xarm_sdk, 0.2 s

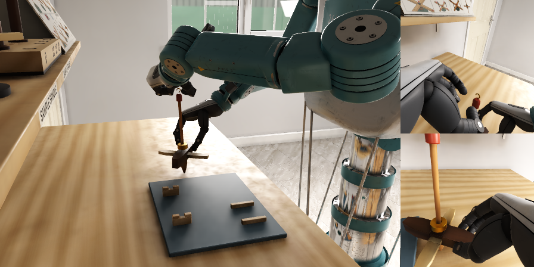R 447 -130 61, 29 49 -82, 85 -52 0, 19, tips 15 29 124, 23 63 126, 6 63 125. L 479 -76 212, -46 -61 -65, -79 61 0, 15, tips 18 -26 106, 17 -68 107, 7 -44 74. Base. Camera 582 716 388, -18 -93 -33, -98 19 1
right.set_servo_cartesian([447.4, -130.5, 60.6, -180.0, -34.6, 58.6])
right.set_gripper_position(170)
right.move_thumb(14.8, 28.7, 124.3)
right.move_index(23.4, 63.1, 125.7)
right.move_middle(5.8, 62.8, 125.5)
left.set_servo_cartesian([478.7, -75.7, 211.7, -179.9, -49.7, -127.5])
left.set_gripper_position(135)
left.move_thumb(17.5, -25.9, 106.1)
left.move_index(17.4, -68.4, 107.5)
left.move_middle(6.7, -43.7, 74.2)
base.move(0.0, 0.0, 0.0)

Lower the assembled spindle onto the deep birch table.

right.set_servo_cartesian([447.4, -130.5, 60.9, -179.9, -34.7, 58.6])
right.set_gripper_position(40)
right.move_thumb(18.8, 54.9, 115.2)
right.move_index(21.0, 46.1, 119.6)
right.move_middle(5.6, 53.7, 121.6)
left.set_servo_cartesian([477.4, -80.6, 207.9, -182.2, -50.2, -125.7])
left.move_thumb(17.4, -25.8, 106.1)
left.move_index(17.4, -68.5, 107.4)
left.move_middle(6.7, -43.7, 74.4)
